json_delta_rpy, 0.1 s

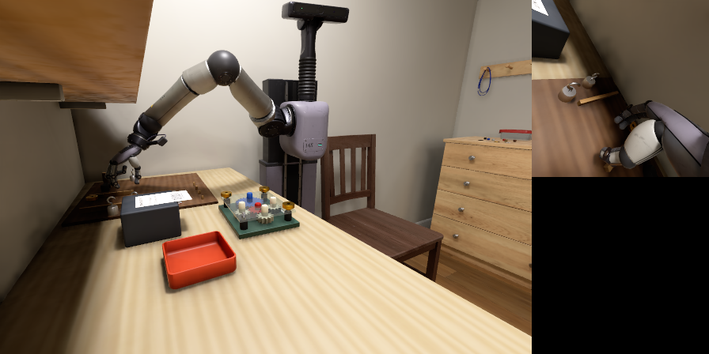R 128 -643 841, 0 1 -100, 42 -91 -1, 41, tips 12 12 104, 20 66 105, 5 66 105, -8 34 55. Base. Camera 945 -478 1043, -92 32 -25, 33 95 0

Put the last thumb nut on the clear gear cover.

{"arm": {"position": {"x": -4.4, "y": -9.8, "z": -1.4}, "rotation": {"roll": -0.2, "pitch": -0.1, "yaw": -3.0}}}
